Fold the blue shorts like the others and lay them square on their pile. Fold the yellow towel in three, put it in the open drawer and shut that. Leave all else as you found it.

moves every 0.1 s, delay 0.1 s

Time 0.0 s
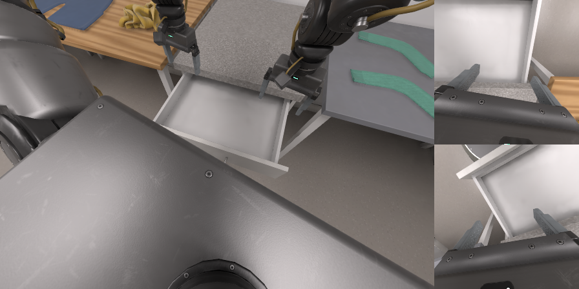C565 R553591328500600500416500553110e576485277 L475594374500600500415500553110e424496352 E532566

hold
E508490
E527465
E551433
E571407
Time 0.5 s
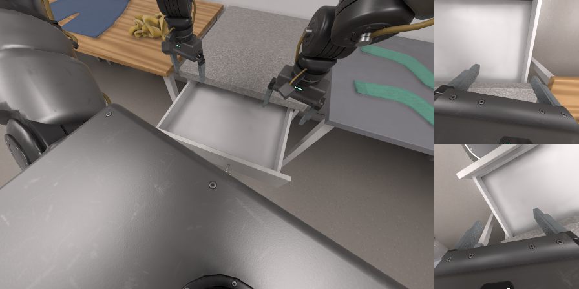C561 R558592324500600500419500558110e578486272 L483595374500600500419500558110e430497355 E535561

E577399
E567412
E544442
hold
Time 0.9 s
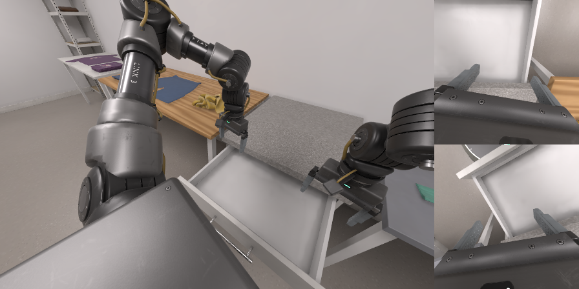C539 R581598299500600500439500580110e585492243 L524601370500600500439500580110e468503366 E552539

hold
hold
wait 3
E498500
E487500
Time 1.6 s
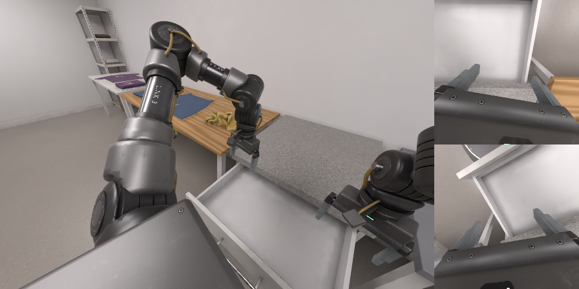C535 R584599295500600500443500582110e585493239 L531602368500600500443500582110e475504367 E555535

E465500
E435500
E405500
E377500
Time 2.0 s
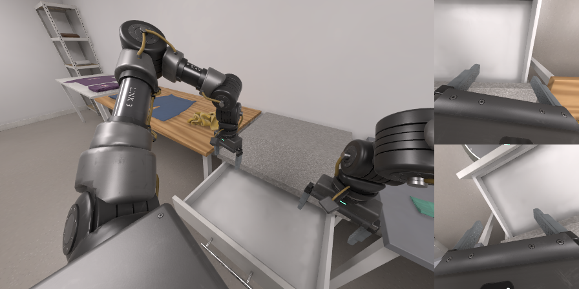C535 R573599307500600500431500572110e583493252 L508602370500600500431500572110e453504361 E546535

E356500
E340500
E331500
E331500
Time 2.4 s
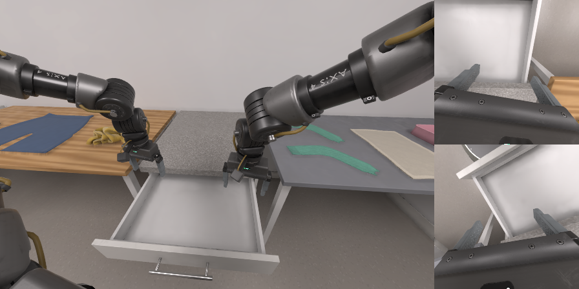C535 R518599333500600500402500520110e558493293 L429602348500600500402500520110e389504309 E511535

E337500
E353500
E374500
E402500
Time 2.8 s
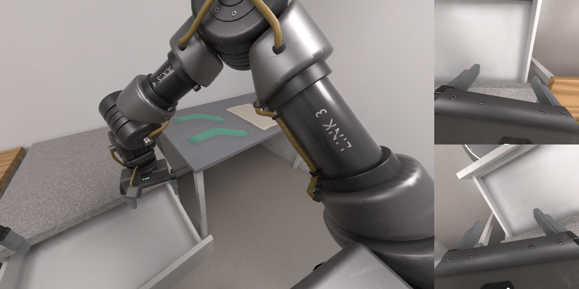C535 R452599319500600500411500454110e507493313 L372602275500600500411500454110e366504219 E472535

E434500
hold
hold
hold
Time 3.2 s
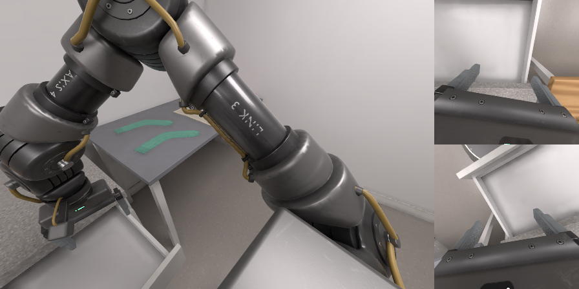C535 R429599301500600500428500431110e484493311 L366602236500600500428500431110e375504181 E456535

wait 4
R500499500 L500499500
R500496500e500496500 L500495500e500496500
R500490500e500490500 L500490500e500490500
R500484500e500484500 L501484500e500484500
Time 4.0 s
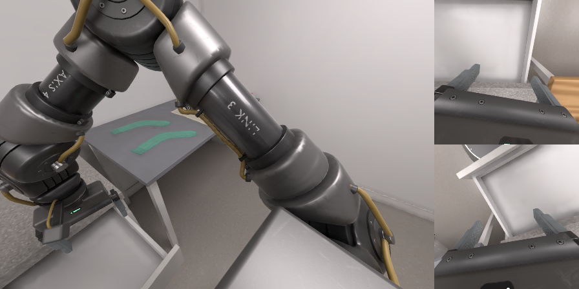C535 R428599300500600500429500430110e483493311 L366602235500600500429500430110e376504180 E455535

R501479500e500479500 L501479500e500479500
R501474500e501475500 L500474500e501476500
R501469500e503472499 L500470500e502473499
R500471500e502474499 L500472500e502474499
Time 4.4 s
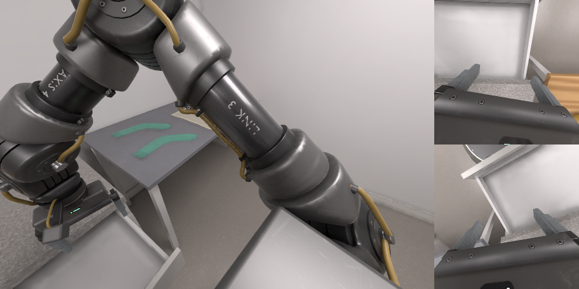C535 R429598300500600500429500430110e484492311 L366601235500600500429500430110e376504180 E455535

R500475500e501477500 L501475500e501476500
R500479500e499479500 L500478500e500478501
R500479500e499478500 L500478500e500478500
R500479500e499478500 L500478500e499478500
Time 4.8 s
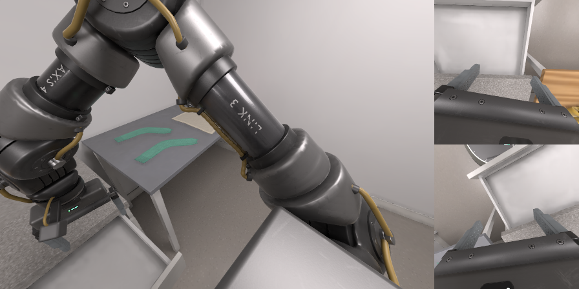C535 R428597300500600500429500430110e484492310 L366600235500600500429500430110e376503179 E455535

R501477500e500477500 L501477500e500477500
R501477500e500477500 L501478500e500477501
R500476500e500476500 L500477500e500477500
R500476500e500476500 L500476500e500476500
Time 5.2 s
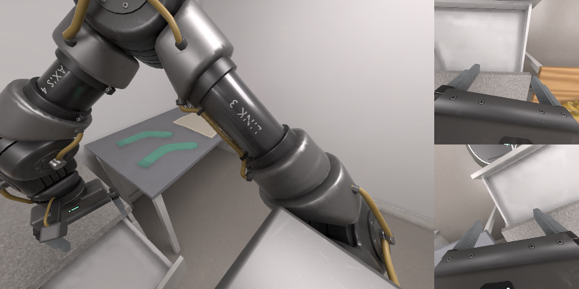C535 R429597300500600500429500430110e484492310 L366600235500600500429500430110e377503179 E455535

R500477500e499477500 L500477500e499477500
R500477500e499477500 L500477500e500477501
R500477500e500477500 L500477500e500477500
R500478500e500478500 L500477500e500477500
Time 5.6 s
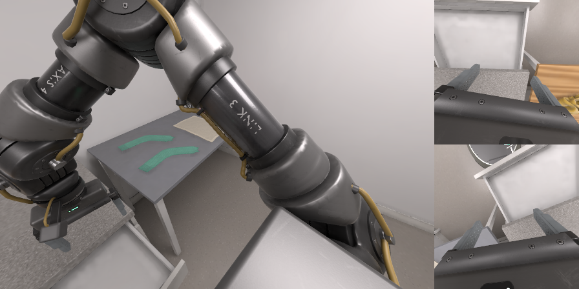C535 R428597300500600500429500430110e484492310 L366600235500600500429500430110e376503179 E455535

R501477500e500477500 L500476500e500477500
R501477500e500477500 L501477500e500477500
R500477500e500477500 L501478500e500477500
R500477500e500477500 L500478500e500477500
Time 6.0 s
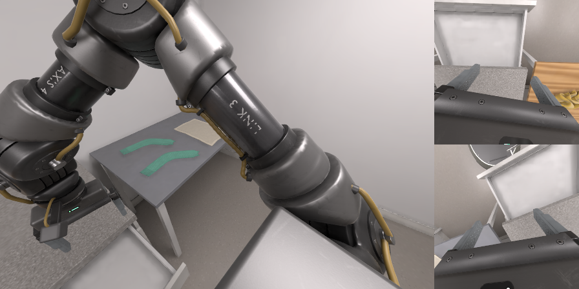C535 R429597300500600500429500430110e484492310 L366600235500600500429500430110e376503179 E455535

R500478500e499478501 L500478500e499478501
R500481500e498479501 L500480500e498479501
R500486500e497483501 L501485500e497483501
R501492500 L500492500
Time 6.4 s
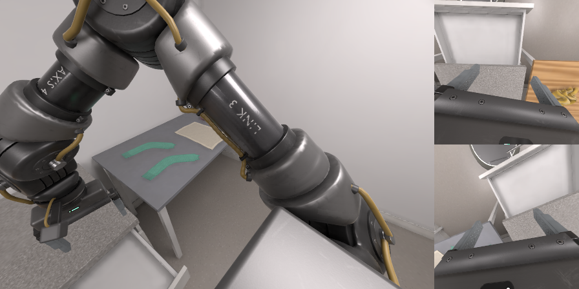C535 R428598300500600500429500430110e484492311 L366601235500600500429500430110e376504179 E455535

hold
hold
hold
hold
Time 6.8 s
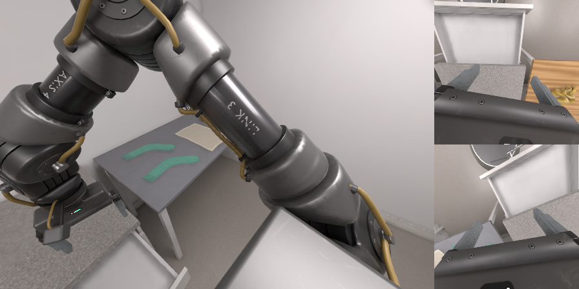C535 R429599300500600500429500430110e483493311 L366602235500600500429500430110e376504180 E455535

E501500
E510500
E529500
E555500
E583500
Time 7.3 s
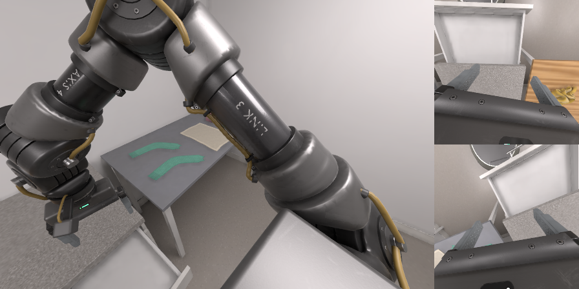C535 R433599305500600500424500435110e488493312 L366602243500600500424500435110e373504188 E459535

R500500500 E609500
E632500
E652500
E666500
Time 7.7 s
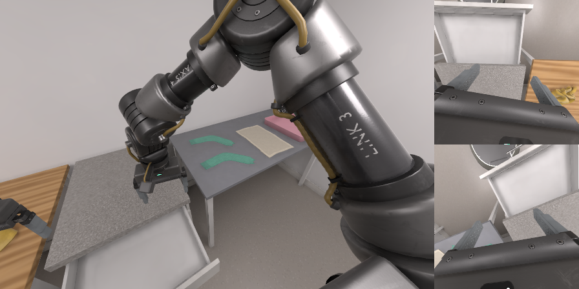C535 R473599329500600500403500475110e525493310 L386602304500600500403500475110e367504251 E485535

E675500
E680500
E679500
E674500
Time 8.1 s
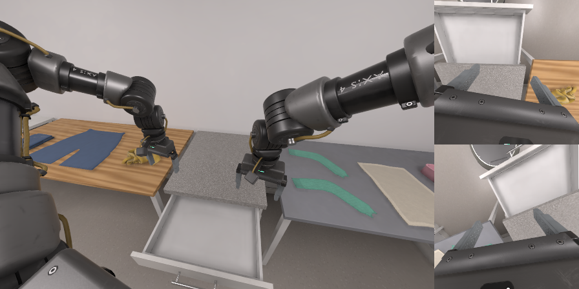C535 R546599325500600500412500547110e573493276 L465602365500600500412500547110e415504338 E527535

E663500
E646500
E625500
E602500
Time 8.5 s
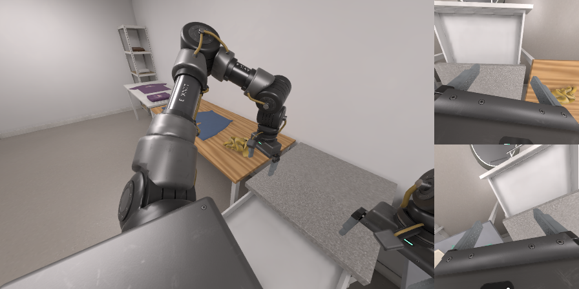C535 R595599277500600500461500592110e585493222 L558602360500600500461500592110e503504371 E567535

E575500
E546500
hold
hold
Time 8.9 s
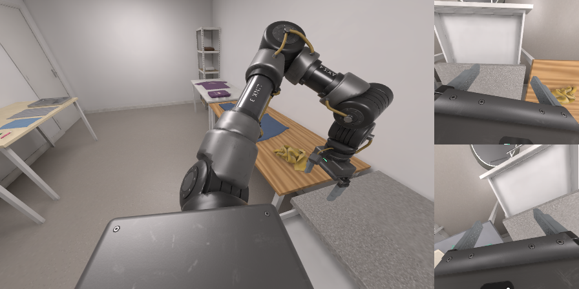C535 R605599246500600500492500600110e578493197 L595602337500600500492500600110e546504364 E585535

hold
hold
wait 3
B499500504
B497500512
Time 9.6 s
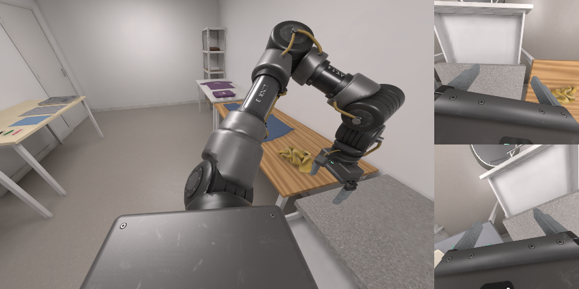C535 R605599245500600500494500600110e577493196 L597602335500600500494500600110e548504363 E586535

B495500523
B492500534
R498499502 B489500544
B487499552
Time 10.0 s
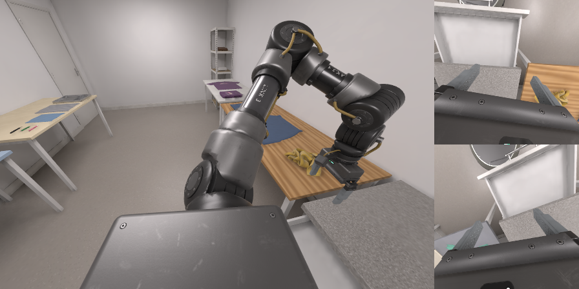C535 R605599245500600500494500600110e577493197 L597602335500600500494500600110e548504364 E586535

L497499501 B486499560
B485499566
R500500500 B483499572
B482499576
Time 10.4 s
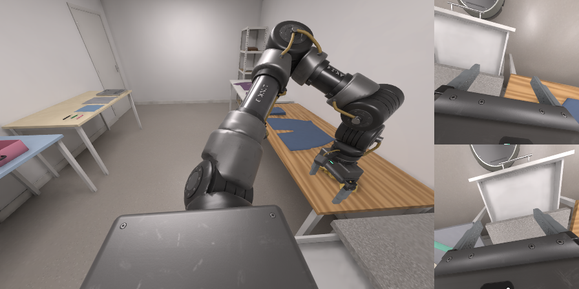C535 R605599245500600500494500600110e577493196 L596602335500600500494500600110e548504364 E586535

B481499579
B480498583
B480498584
B480498582
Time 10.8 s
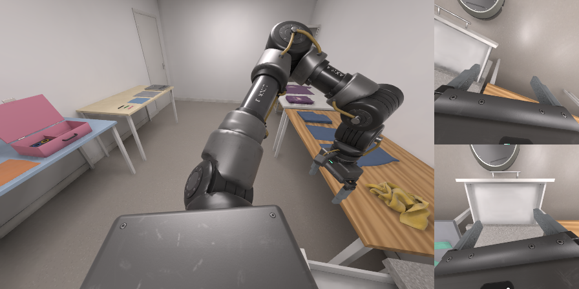C535 R605599245500600500494500600110e577493196 L596602335500600500494500600110e548504363 E586535

B481499578
B482499575
B483499572
B484499566
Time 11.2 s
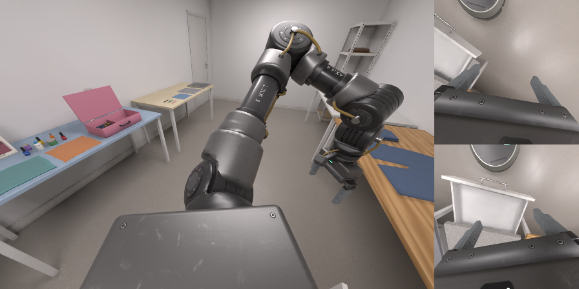C535 R605599245500600500494500600110e577493196 L597602335500600500494500600110e548504363 E586535

B485499559
B488499551
B490499542
R501500498 L502500498 B492499532
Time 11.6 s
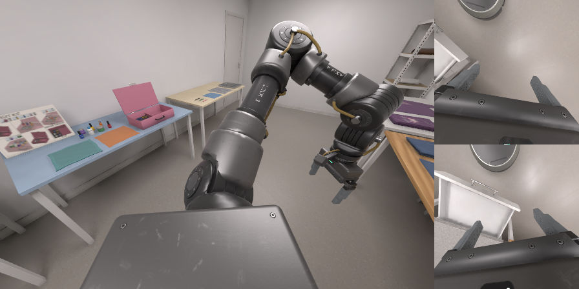C535 R605599245500600500494500600110e578493196 L597602335500600500494500600110e548504363 E586535

B495500521
R501500498 L502500498 B498500511
R502500498 L502500498 B500500507
B503500511
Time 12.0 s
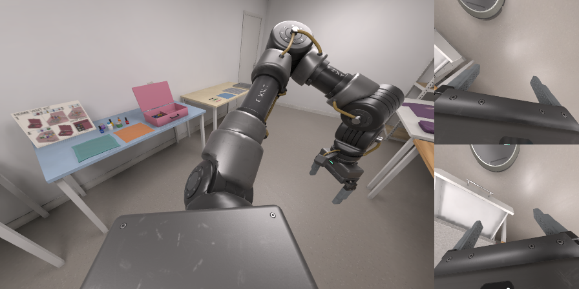C535 R605599245500600500494500600110e578493196 L597602335500600500494500600110e549504363 E586535

B506500523
L499500501 B509500536
B511500548
R499500503 L499501503 B514500557
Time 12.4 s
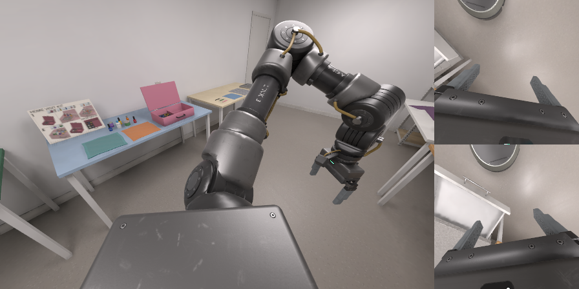C535 R605599245500600500494500600110e577493197 L597602335500600500494500600110e548504364 E586535

L499500502 B516501565
B518501572
R500500500 B519501577
B519501579
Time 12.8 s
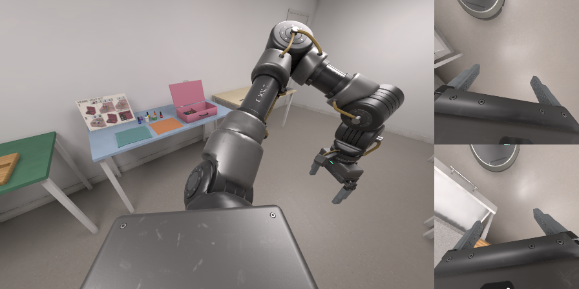C535 R605599245500600500494500600110e577493196 L597602335500600500494500600110e548504364 E586535

B520501582
L499500501 B520501582
B520501581
B518501577
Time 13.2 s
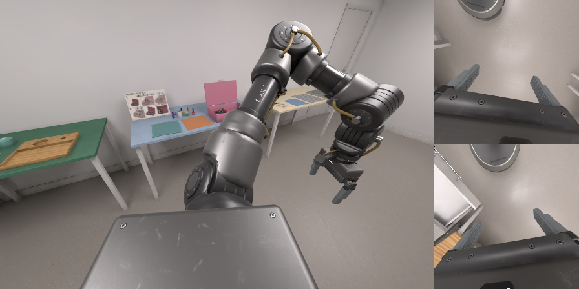C535 R605599245500600500494500600110e577493196 L596602335500600500494500600110e548504364 E586535

B517501570
B515501562
B513501553
L500499498 B510501542
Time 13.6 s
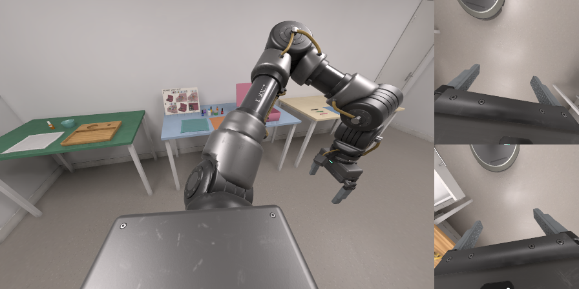C535 R605599245500600500494500600110e577493196 L596602335500600500494500600110e548504363 E586535

B508500531
R500500498 B505500518
L500500498 B503500507
R500500497 L501500498 B503500501
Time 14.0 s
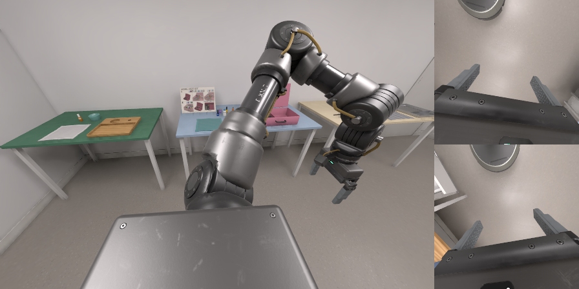C535 R605599245500600500494500600110e577493196 L597602335500600500494500600110e548504363 E586535

B507500499
B512500499
B517500499
B521500500
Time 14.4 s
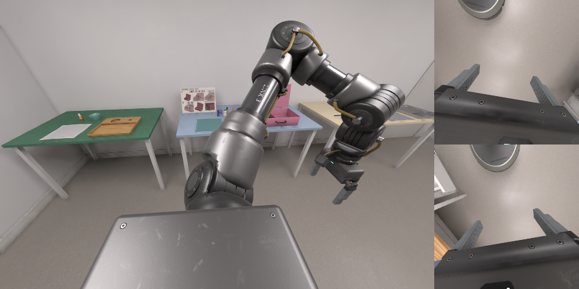C535 R605599245500600500494500600110e578493196 L597602335500600500494500600110e549504364 E586535

B526500501
B531500501
B536500501
B539500501
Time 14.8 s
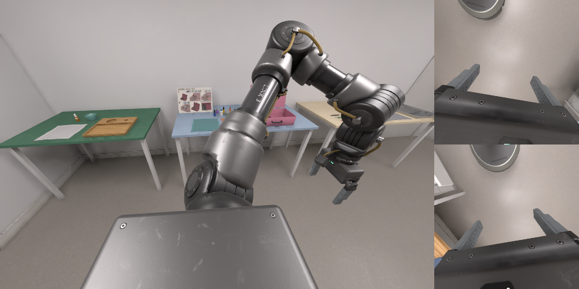C535 R605599244500600500494500600110e578493196 L597602335500600500494500600110e549504363 E586535

B543500501
L501500500 B548500501
B551500500
B555500500
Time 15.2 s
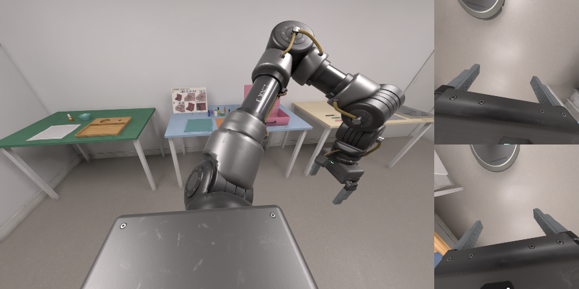C535 R605599244500600500494500600110e578493196 L597602335500600500494500600110e549504363 E586535

B558500500
B561500500
R500500500 B564500500
B566500500
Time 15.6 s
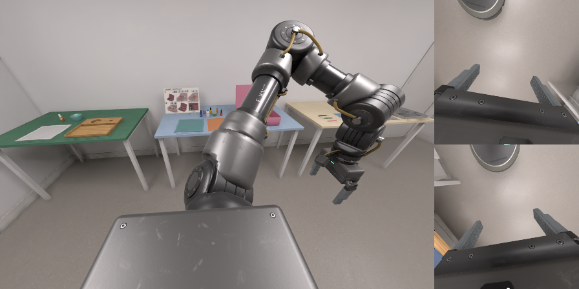C535 R605599245500600500494500600110e578493196 L597602335500600500494500600110e549504363 E586535

B570500501
B572500501
B573500500
B574500500
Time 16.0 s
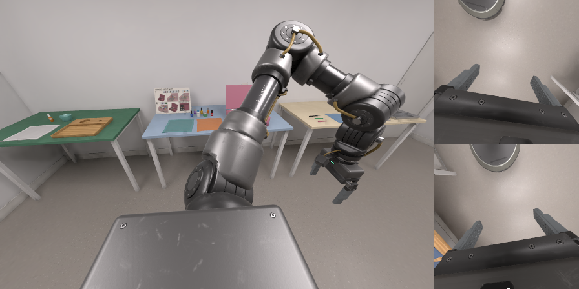C535 R605599245500600500494500600110e578493196 L597602335500600500494500600110e549504363 E586535

B576500500
B577500500
B578500500
B577500500
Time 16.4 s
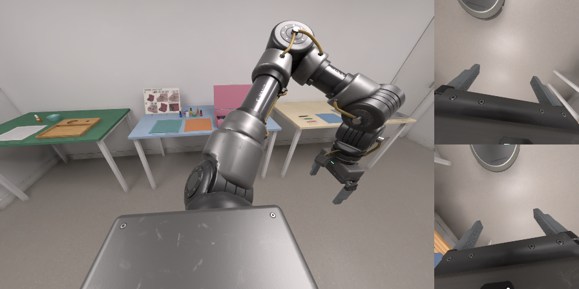C535 R605599245500600500494500600110e578493196 L597602335500600500494500600110e549504363 E586535

B578500500
B578500501
B578501501
B576501500
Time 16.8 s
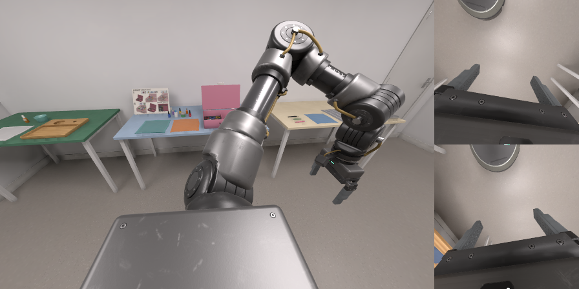C535 R605599245500600500494500600110e578493196 L597602335500600500494500600110e549504363 E586535

B575500499
B573500498
B572500499
B569500500
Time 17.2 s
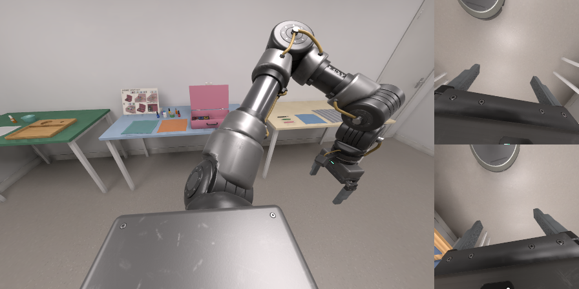C535 R605599244500600500494500600110e577493196 L597602335500600500494500600110e549504363 E586535

B567500500
B564500500
B561500500
B559500500
